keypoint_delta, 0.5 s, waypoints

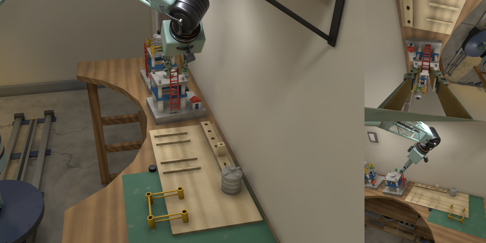R -31 546 1239, -14 78 61, -97 0 -22, 31. Camera 772, 0 53 85, 100 1 0

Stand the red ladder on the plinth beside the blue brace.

R501513513479497501500497500
